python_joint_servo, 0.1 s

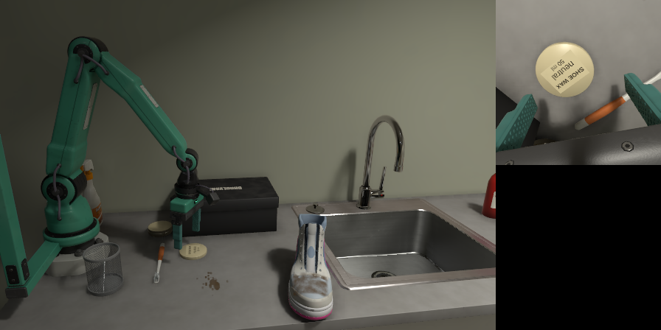R joints 4 13 133 37 -158, 308 -20 62, -5 0 -100, -43 -90 2, 99. Camera 354 -912 542, 13 95 -30, 99 -14 0
arm.servo_j([0.065, 0.220, 2.319, 0.652, -2.765])
arm.gripper.move(0.099)

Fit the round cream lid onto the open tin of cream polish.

arm.servo_j([0.040, 0.285, 2.326, 0.533, -2.791])
